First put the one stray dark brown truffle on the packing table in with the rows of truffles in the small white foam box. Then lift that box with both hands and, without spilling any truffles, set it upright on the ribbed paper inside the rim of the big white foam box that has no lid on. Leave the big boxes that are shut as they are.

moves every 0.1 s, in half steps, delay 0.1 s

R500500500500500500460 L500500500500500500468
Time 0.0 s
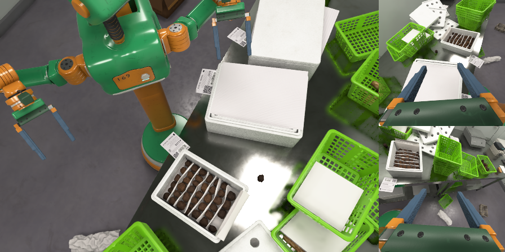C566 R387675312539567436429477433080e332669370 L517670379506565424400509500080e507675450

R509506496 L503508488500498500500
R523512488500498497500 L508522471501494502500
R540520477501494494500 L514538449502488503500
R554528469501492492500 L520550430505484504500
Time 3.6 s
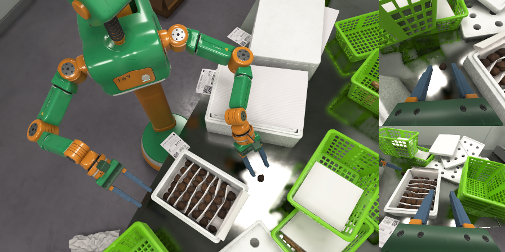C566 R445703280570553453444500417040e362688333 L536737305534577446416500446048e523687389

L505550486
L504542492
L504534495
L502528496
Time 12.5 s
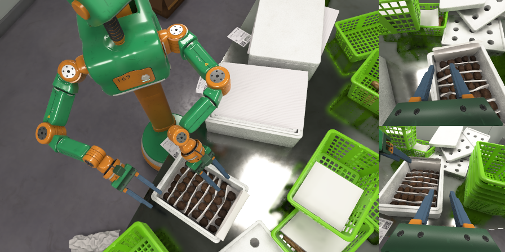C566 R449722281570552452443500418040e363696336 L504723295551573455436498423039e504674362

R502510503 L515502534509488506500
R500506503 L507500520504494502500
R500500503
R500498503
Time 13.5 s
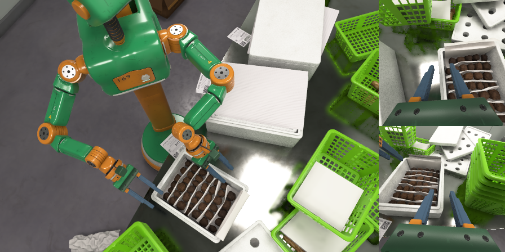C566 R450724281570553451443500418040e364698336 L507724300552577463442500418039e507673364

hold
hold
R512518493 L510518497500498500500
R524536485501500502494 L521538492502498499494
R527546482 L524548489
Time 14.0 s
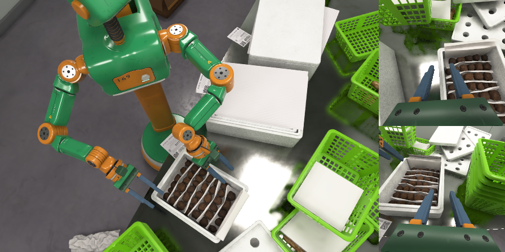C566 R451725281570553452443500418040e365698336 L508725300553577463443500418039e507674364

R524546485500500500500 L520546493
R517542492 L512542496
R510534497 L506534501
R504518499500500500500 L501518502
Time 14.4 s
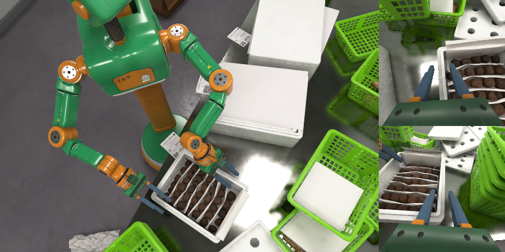C566 R456735277570553452443500418034e371702335 L512735297553577464443501418039e506679363

R498506501
hold
R500500503500500500492 L500498503500500500492
hold
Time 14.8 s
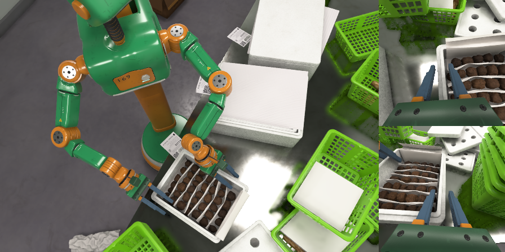C566 R456738277570553452443500418034e373703335 L512738297553577464443500418033e505681363

L500498503500500500492
R500498503500500500492
L498500501500500500492
R498498501500500500492
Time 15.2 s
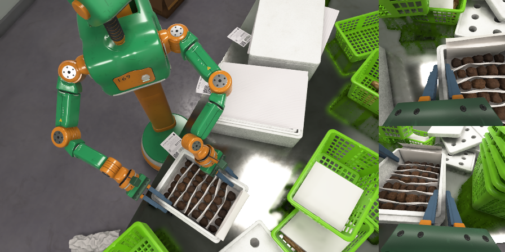C566 R456738277570553452443500418018e373703335 L512738297553577464443500418017e506681363

hold
L500500503500500500500
L501500504500500500493
R496500501500502500493
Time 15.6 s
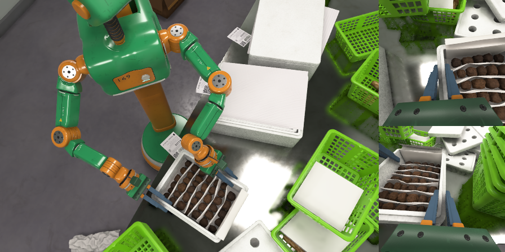C566 R457738277570553453444500417016e373703335 L512738297553577464443500418016e505681363

hold
hold
hold
R496500501500502500493
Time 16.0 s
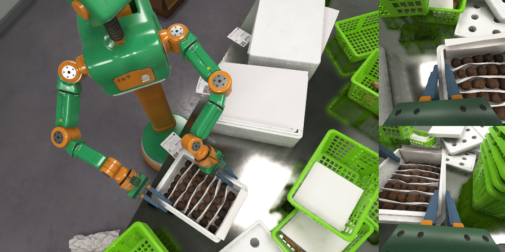C566 R457738277570553453444500417016e373703335 L512738297553577464443500418016e505681363

hold
hold
hold
hold
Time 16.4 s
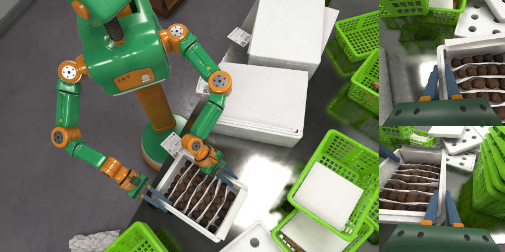C566 R457738277570553453444500417015e373703335 L512738297553577464443500418016e505681363

hold
hold
hold
hold
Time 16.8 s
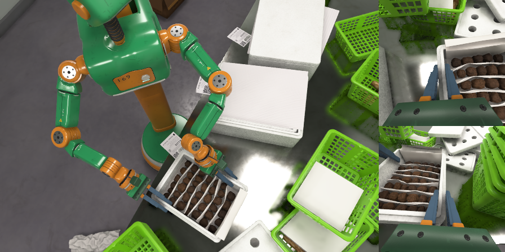C566 R457738277570553453444500417016e373703335 L512738297553577464443500418016e505681363

hold
hold
hold
hold
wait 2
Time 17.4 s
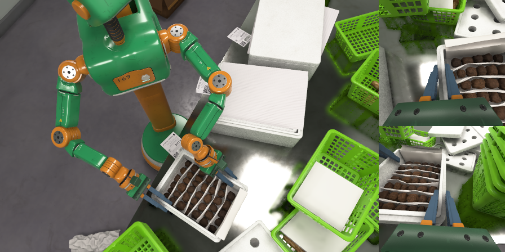C566 R457738277570553453444500417016e373703335 L512738297553577464443500418016e505681363

hold
hold
hold
hold
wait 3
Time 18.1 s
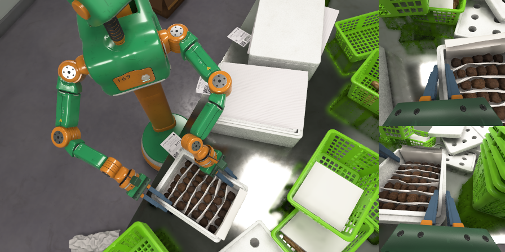C566 R457738277570553453444500417016e373703335 L512738297553577464443500418016e505681363

hold
hold
hold
hold
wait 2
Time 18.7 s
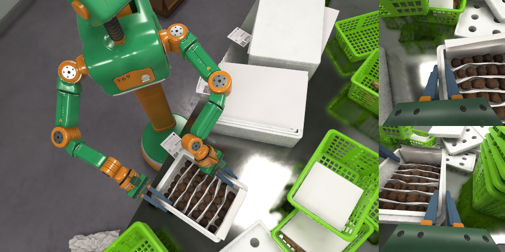C566 R457738277570553453444500417016e373703335 L512738297553577464443500418016e505681363

hold
hold
hold
hold
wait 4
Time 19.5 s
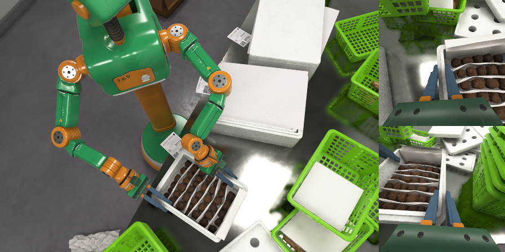C566 R457738277570553453444500417016e373703335 L512738297553577464443500418016e505681363

hold
hold
hold
hold
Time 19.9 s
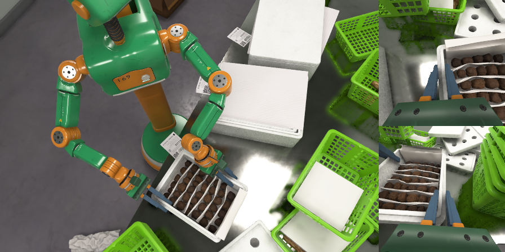C566 R457738277570553453444500417016e373703335 L512738297553577464443500418016e505681363

hold
hold
L502500503
hold
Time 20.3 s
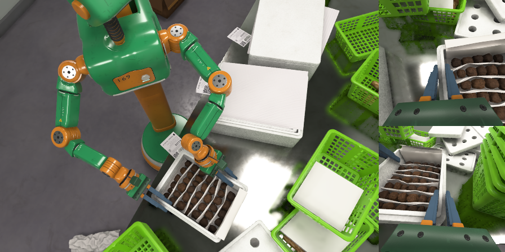C566 R457738277570553453444500417016e373703335 L512738297553577464443500418016e505681363

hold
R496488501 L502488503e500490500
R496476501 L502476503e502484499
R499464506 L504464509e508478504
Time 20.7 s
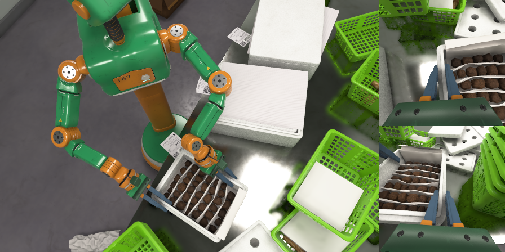C566 R457737277570554453444500417016e373702335 L512737297553577464443500418016e505680363

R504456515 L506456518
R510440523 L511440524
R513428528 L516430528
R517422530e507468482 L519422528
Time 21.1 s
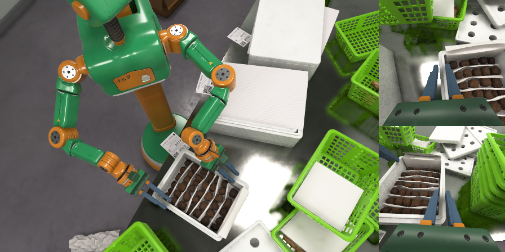C566 R458728279569553452443500418017e372700334 L514727300553577463443500418018e509674366

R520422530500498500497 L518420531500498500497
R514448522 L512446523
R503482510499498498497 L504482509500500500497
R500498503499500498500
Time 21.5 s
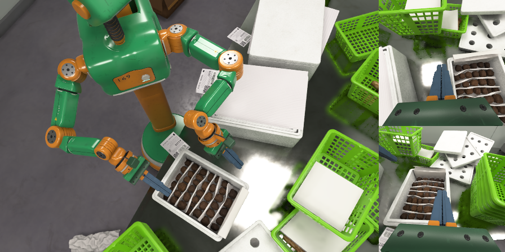C566 R462713285569554452443500418000e374694331 L517712305553577463443500418000e514667371

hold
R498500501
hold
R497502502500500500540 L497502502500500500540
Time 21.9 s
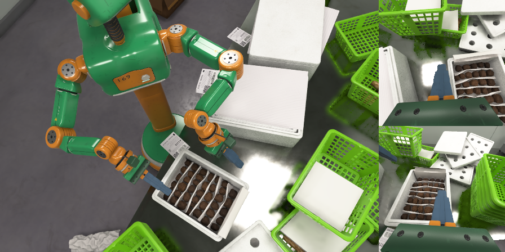C566 R462713285570553452443500418000e374694331 L518712305553577464443500418000e514667371

R486520495 L486518495
R476542485500498500500 L476540485500498500500
R468564477 L470564477499498498500
R467578472499498498494 L471578474499498498494
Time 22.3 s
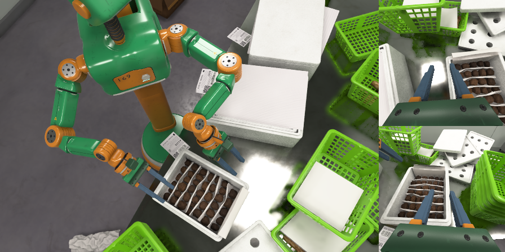C566 R459717283570553453444500417040e372696332 L515717304553577464444500417040e512669369

R484574479 L485572484
R505562486 L502560493500500500500
R512548493 L510548497
R510538497 L510538500
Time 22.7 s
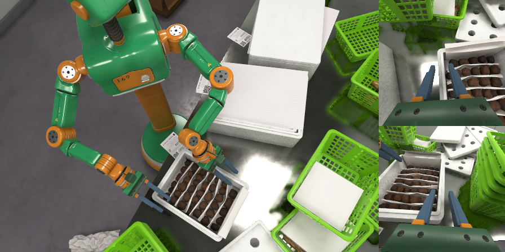C566 R456733278571552453445500417034e371701335 L512732299554577465445500417034e507677364

R504520499 L504522502
hold
hold
R500498503500500500492 L497498502500500500492
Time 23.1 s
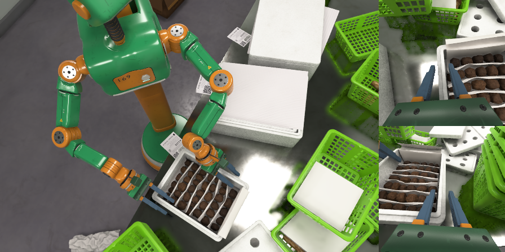C566 R457738277571553453445500417034e373703335 L513738299553577464444500417034e506680364

hold
R500500503500500500492
L500498503500500500492
R500498503500500500492
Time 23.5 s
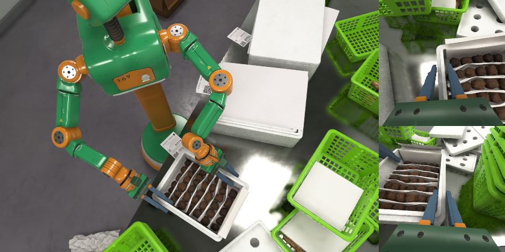C566 R457738277571553453445500417020e373703335 L513738299553577465444500417026e506680364

R500498503 L500498503500500500492
R500498503500500500493
hold
R497498502500500500493
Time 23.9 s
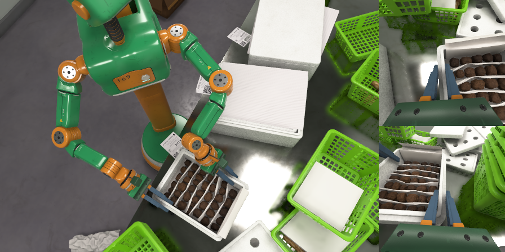C566 R458738277571553453445500416016e373703335 L513738298553577465445500417016e506680364

L501500504499500498493
hold
hold
L504500505
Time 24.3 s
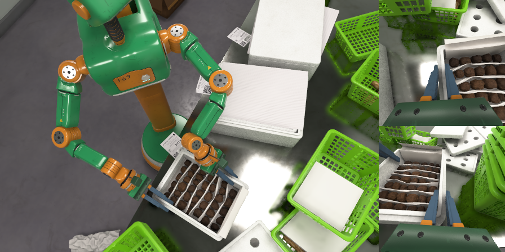C566 R458738278571553454445500416016e373703335 L513738298553577464445499416015e506680364

hold
hold
hold
hold
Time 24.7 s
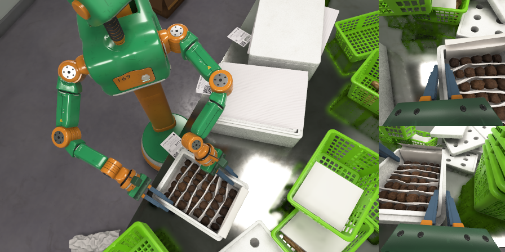C566 R458738278571553454445500416016e373703335 L513738299553577464445499416016e506680364

hold
hold
hold
hold
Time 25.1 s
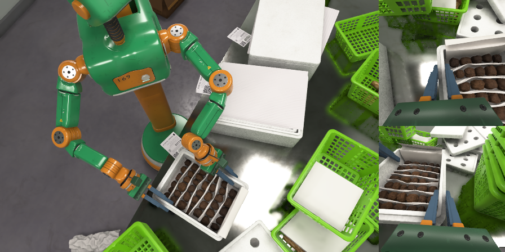C566 R458738278571553454446500416016e373703335 L513738299553577464445499416016e506680364

hold
hold
hold
hold
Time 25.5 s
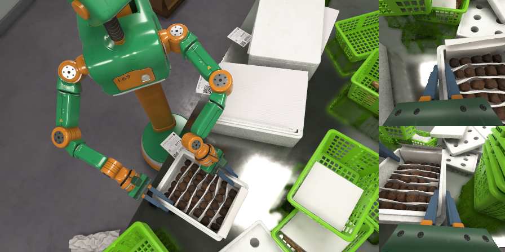C566 R458738278571553454446500416016e373703335 L513738299553577464445499416016e506680364

R496488501 L502488503
R497476502 L502476503
R500464507 L504466509
R504456515 L508456517
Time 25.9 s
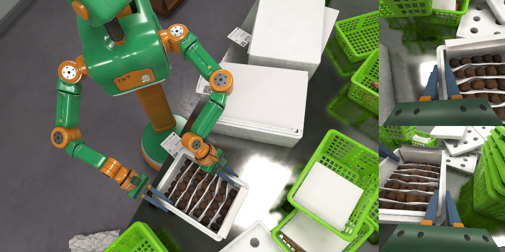C566 R458736277571553454445500416016e373702335 L513735298553577465445500416016e507679364

R507440522 L511440524
R510426527 L513428528500502500500
R513418530 L514422529
R517416532499500498500 L518418531
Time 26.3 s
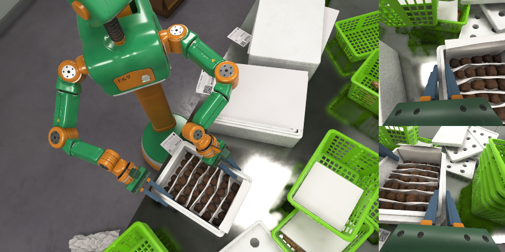C566 R460724281570554453445500417016e373699333 L515724302553577464445499417016e511673368

R520418537499498498500 L522420539
R526428545499496498500e520468483 L526428551500496500500
R538444557499494498500 L533444568500494500500e530472550
R545462566499492498500 L540462580501492502500
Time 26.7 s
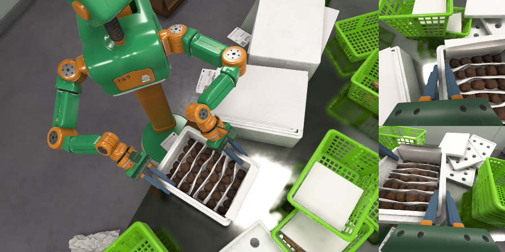C566 R465708289570554454445500416016e376693330 L520707310554576464445499416016e517666375

R551478574499490498500 L544480592501492502500
R555492576499488498500 L545494596503490500500
R555500576500488497500 L545500596503488500500
R554502575500488497500 L545502596503488500500
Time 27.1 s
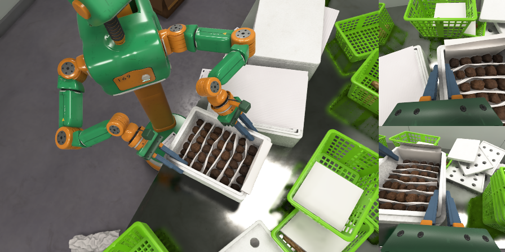C566 R476703304573554458451499413016e386691328 L530702329556576467450499413015e524665391

R554500575500488497500 L545502596503490500500
R555500576499488498500 L543500598501490502500
R554500579499490498500 L543500598500490500500
R553500578500490497500 L542500596502490499500
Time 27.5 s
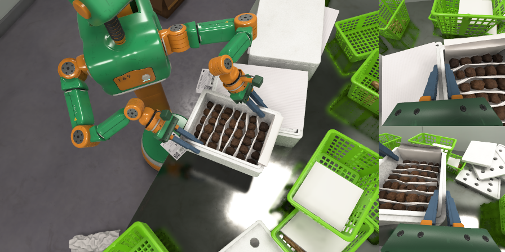C566 R489704320576553464458499409016e398692330 L541703349558577472458499409015e527670411

R554500575502488499500 L542502596503490500500
R554500575502488499500 L542502596503490500500e469538578
R554502575500490497500e556482525 L541502594502490499500
R554502575500490497500e551466522 L540502593500490500500
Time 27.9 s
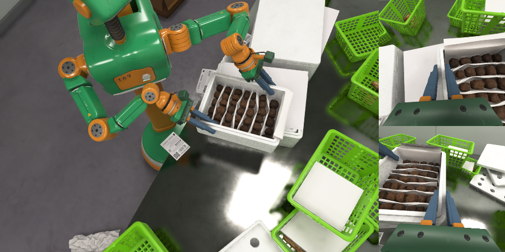C566 R502704336579554470465499406016e411692335 L552703369560577477465500406016e522677430

R548500567502490499500e544456519 L535500584500490500500
R538500554502492499500e541458522 L530498570502492499500
R526500538e529470518 L520498550502496499500
R516500525500498497500e522480516 L512498533502498499500
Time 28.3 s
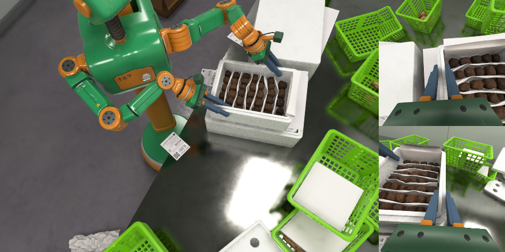C566 R514705351581554476472500404016e421684340 L561704387562577481472499404016e514684442

R504498512e512490509 L503498518
Re506498505
hold
R496496498
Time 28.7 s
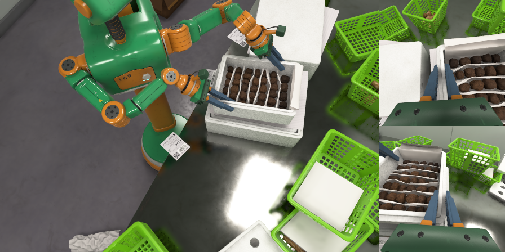C566 R516705354582553477473500404016e424681342 L563704391562576483474500404015e512685444

hold
hold
hold
hold
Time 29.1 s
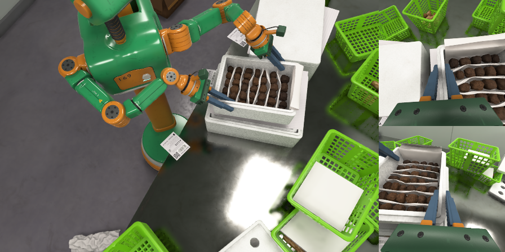C566 R516705354582553478474500404016e424681342 L563704391562577483474500403016e512685444

hold
hold
hold
hold
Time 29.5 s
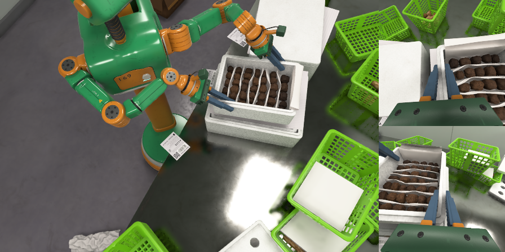C566 R516705354582553478474500404016e424681342 L563704391562577483474500403016e512685444

R496498498500502500500
hold
hold
hold
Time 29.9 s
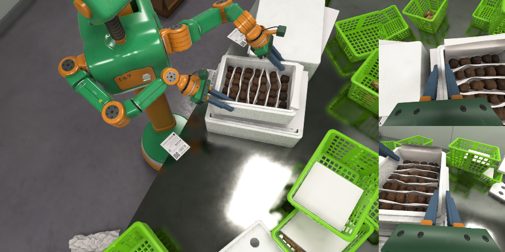C566 R517705354582553478474500403016e424681342 L563704391562577483474500403016e512685444

hold
hold
hold
hold
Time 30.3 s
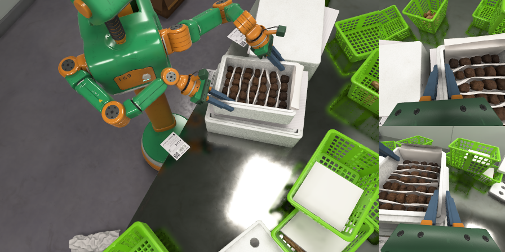C566 R517705354582553478474500403016e424681342 L563704391562577483474500403016e512685444

hold
hold
hold
hold
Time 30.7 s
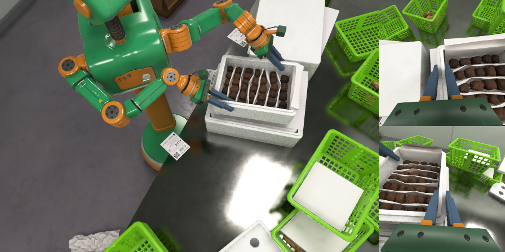C566 R517705354582553478474500403016e424681342 L563704391562577483474500403016e512685444

hold
hold
hold
hold
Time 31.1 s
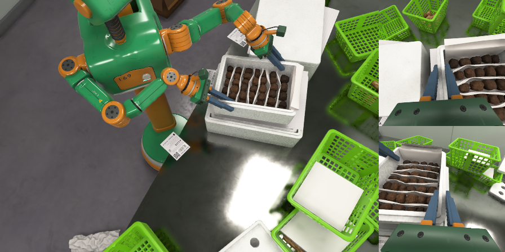C566 R517705354582553478474500403016e424681342 L563704391562577483474500403016e512685444

hold
hold
hold
hold
